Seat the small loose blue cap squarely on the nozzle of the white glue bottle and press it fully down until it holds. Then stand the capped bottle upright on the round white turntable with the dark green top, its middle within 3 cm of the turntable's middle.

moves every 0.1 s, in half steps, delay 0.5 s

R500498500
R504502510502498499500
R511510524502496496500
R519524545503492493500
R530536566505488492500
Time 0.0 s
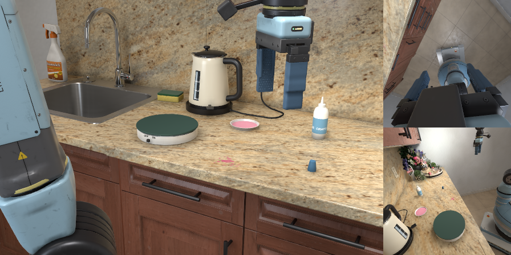C520 R539550423500600500525500403094e433483391

R537544581505486490500
R539546587507484489500
R539546591509484487500
R540548593509484487500
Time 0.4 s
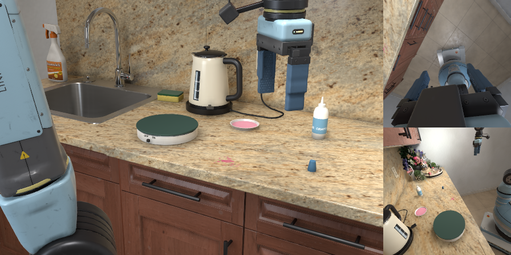C520 R540552427502600501527501404094e434483391

R539548591509482487500
R541548590509482487500
R541548590509484487500
R539546591509484487460
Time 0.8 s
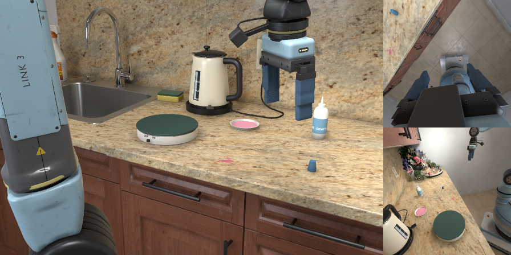C520 R548562444508599506538502407094e443481393

R539546591508484486460
R540546593508484486460
R539548591507484489462
R540550589508486490500
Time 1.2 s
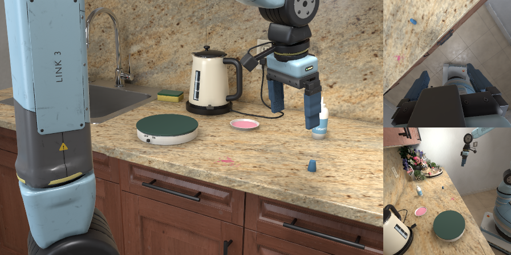C520 R557572464516598513549504413094e457480399

R540550589507486489500
R540552586507484489500
R541558583507484489500
R542562580509484487500
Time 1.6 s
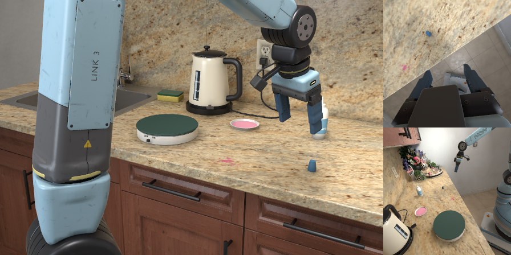C520 R565583484523595520559503420075e472481406

R537566574507486489500
R535568563505492492500
R529562546502496496500
R520546528
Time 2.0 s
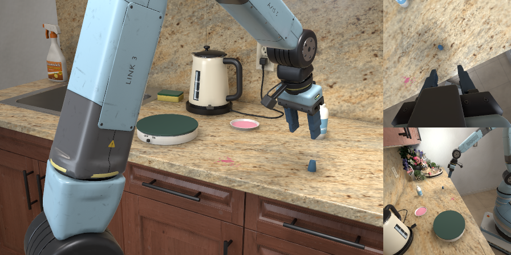C520 R574595503527592527568502427050e488486416

R510526512
R505508504
hold
hold
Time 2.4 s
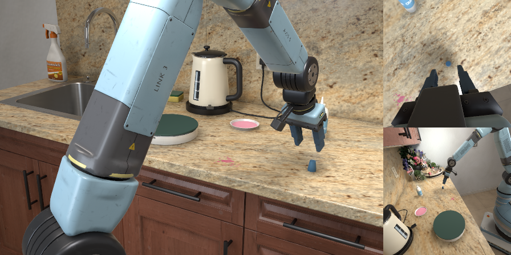C520 R582610518530589533574500433050e503493428

hold
hold
hold
R497494499
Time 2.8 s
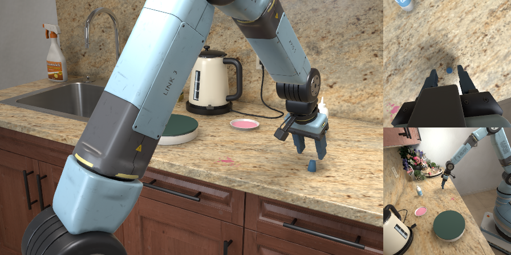C520 R584615520530589533574500433050e508497433

hold
hold
hold
R501510497500500500490
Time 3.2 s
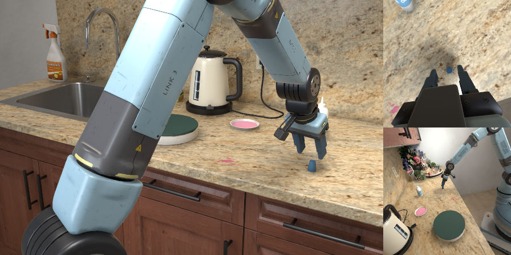C520 R584615520530589533574500433050e508497433

R504524495
R504532495
R504532500
R504532502
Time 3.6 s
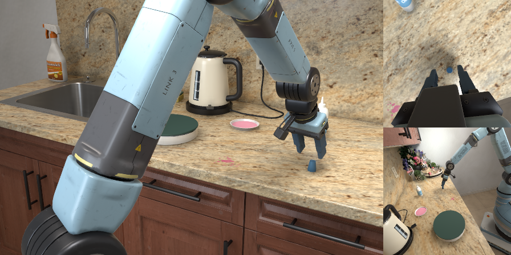C520 R584615520530589533574500433050e508497432

R503526505
R500514504
hold
R499496498
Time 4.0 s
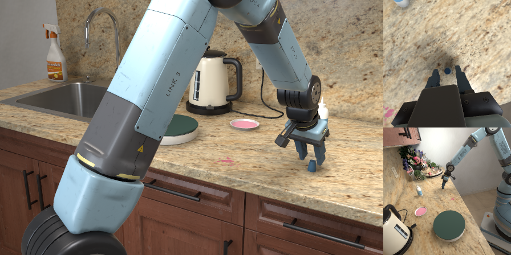C520 R585620520530589533574500433040e510498434

R499496498502500499460
hold
R500496500500500500500
hold
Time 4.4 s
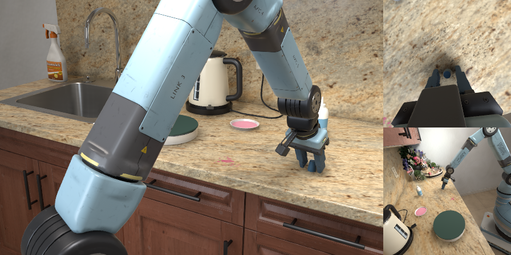C520 R586626520530589533574500433040e513501437

hold
R497498499
hold
hold
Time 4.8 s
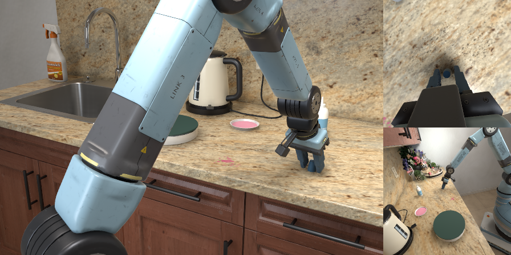C520 R586625520531589534574500433031e513501437

hold
R502482506
R504466514
R509442525
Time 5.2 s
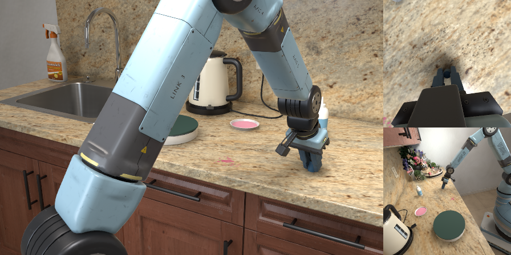C520 R586625520531589534574500433020e513501437

R513426535500498500500
R514414541
R515410545
R517410553
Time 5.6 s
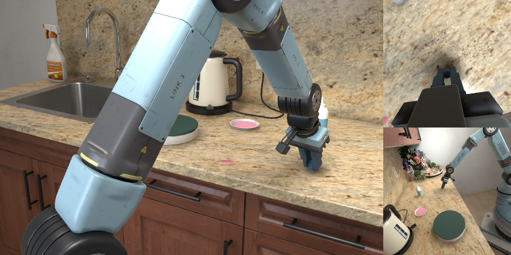C520 R586623521531589534574500433019e512500436

R521418560500498500500
R526432571
R527444580502498499500
R530458588502498499500
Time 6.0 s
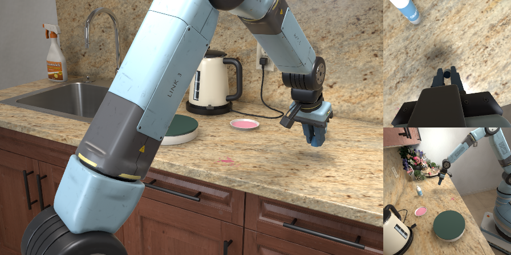C520 R589608529530589534575500433019e510499435

R534470590502496499500
R534486595
R534496595
R530500592499498498500
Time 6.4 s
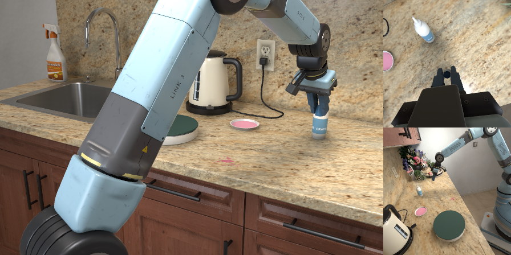C520 R594592543529589534575500434019e511501439

R528500582
R521500563502498499500
R515500543
R507496522
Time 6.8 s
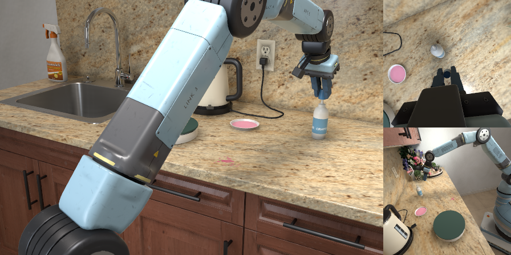C520 R601587563529589535577501436019e519512452

hold
hold
hold
R499508506
